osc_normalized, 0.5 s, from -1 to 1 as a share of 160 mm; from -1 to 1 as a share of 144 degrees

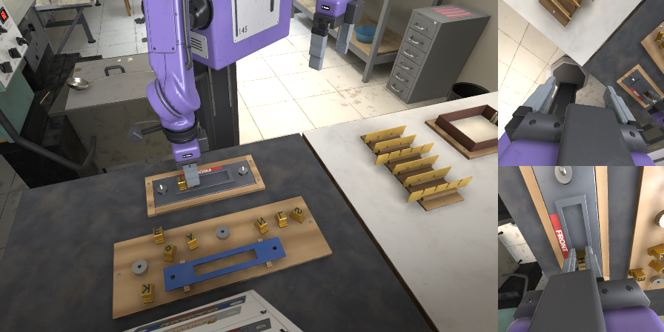R 315 -427 37, 0 0 -100, 86 -50 0, 18. L 416 -82 231, 0 0 -100, 0 -100 0, 94. Base. Camera 720 -665 526, -48 51 -71, 73 68 -1

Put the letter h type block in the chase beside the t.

[0.001, -0.001, -0.015, 0.000, 0.000, 0.000, 0.30, 0.000, 0.000, 0.000, 0.000, 0.000, 0.000, -1.00, 0.000, 0.000, 0.000]
